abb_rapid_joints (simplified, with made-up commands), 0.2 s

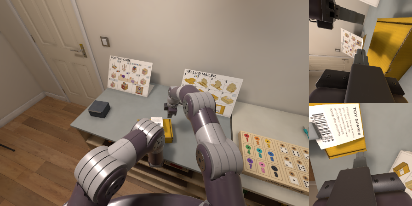R joints -8 51 13 63 2 45 -84, 606 -106 142, 14 5 -99, 99 0 14, 0. L joints -40 42 48 87 37 -79 -91, 522 -22 138, 99 -5 -16, -16 -1 -99, 0. Torso joints 739. Base. Camera 25 -3 819, 72 -1 -69, -1 -100 0
T_ROB_R: MoveAbsJ [-8.1,51.2,12.9,62.8,2.3,44.9,-83.8], v10, fine, tool0;
T_ROB_R: g_MoveTo 0.0;
T_ROB_L: MoveAbsJ [-39.6,42.4,47.6,87.4,37.2,-78.7,-90.8], v10, fine, tool0;
T_ROB_L: g_MoveTo 0.3;
Set_torso [738.6];
Set_base [0.0,0.0,0.0];

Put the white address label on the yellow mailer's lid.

T_ROB_R: MoveAbsJ [-10.8,54.0,12.1,60.2,1.7,45.4,-80.8], v150, fine, tool0;
T_ROB_R: g_MoveTo 1.3;
T_ROB_L: MoveAbsJ [-39.7,42.0,46.8,88.3,37.5,-73.9,-90.9], v80, fine, tool0;
T_ROB_L: g_MoveTo 2.2;
Set_base [0.0,-0.1,0.0];
